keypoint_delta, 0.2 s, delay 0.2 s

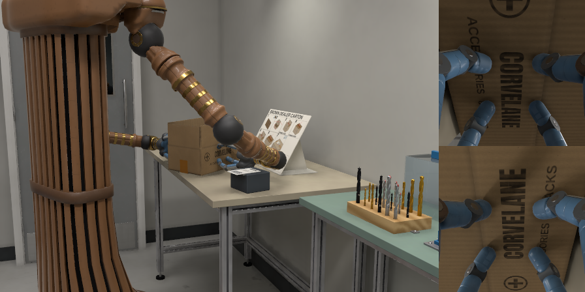R 24 375 2124, -78 0 63, -44 71 -55, 71, tips 0 -45 179, 46 0 179, 0 45 179, -44 1 179. L -167 375 2276, 78 0 -63, 44 -71 55, 70, tips 0 45 179, 45 0 179, 0 -45 179, -45 0 179. Base. Camera 467, 0 16 99, 100 0 0

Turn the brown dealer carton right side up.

R512504491498505497502498502t500500501i499500500m501500500r499499500 L487504509498503498502497502t500499499i501500501m500500500r499500500 B500500500
